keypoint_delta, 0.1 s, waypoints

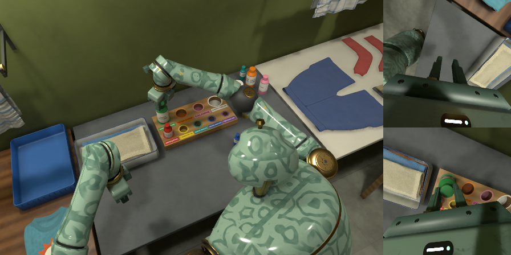R -153 833 748, -16 98 13, 55 -2 83, 29. L -235 776 347, 0 100 1, -59 -1 81, 25. Base. Camera 967, -3 80 60, 100 4 0

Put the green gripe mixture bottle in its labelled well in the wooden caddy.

R500506500502501504497501496 L502500500498500501498501501 B500500500
